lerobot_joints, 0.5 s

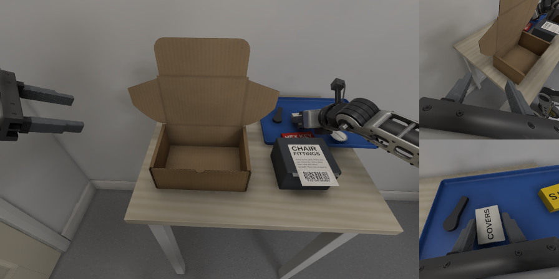R joints 52 50 -64 86 -139 41 35, 622 -281 20, 73 12 -67, 16 -99 0, 50. L joints 4 53 23 128 -92 83 -30, 402 275 203, 55 -56 -62, -80 -57 -21, 64. Torso joints 340. Base. Head 2 46. Camera 120 3 434, 69 3 -72, 4 -100 0
{"right_j1.pos": 52.5, "right_j2.pos": 50.4, "right_j3.pos": -64.4, "right_j4.pos": 86.5, "right_j5.pos": -138.6, "right_j6.pos": 41.3, "right_j7.pos": 35.5, "right_grip.pos": 45, "left_j1.pos": 4.2, "left_j2.pos": 52.7, "left_j3.pos": 23.5, "left_j4.pos": 128.3, "left_j5.pos": -92.2, "left_j6.pos": 82.7, "left_j7.pos": -30.5, "left_grip.pos": 58, "t1.pos": 340.3, "forward.pos": 0.0, "left.pos": 0.0, "turn_left.pos": 0.0, "pan.pos": 2.2, "tilt.pos": 46.2}

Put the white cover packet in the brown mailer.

{"right_j1.pos": 52.5, "right_j2.pos": 50.4, "right_j3.pos": -64.4, "right_j4.pos": 86.5, "right_j5.pos": -138.6, "right_j6.pos": 41.2, "right_j7.pos": 35.5, "right_grip.pos": 38, "left_j1.pos": 4.2, "left_j2.pos": 52.7, "left_j3.pos": 23.5, "left_j4.pos": 128.3, "left_j5.pos": -92.2, "left_j6.pos": 82.7, "left_j7.pos": -30.5, "left_grip.pos": 58, "t1.pos": 340.3, "forward.pos": 0.1, "left.pos": 0.0, "turn_left.pos": 0.0, "pan.pos": 2.2, "tilt.pos": 46.2}
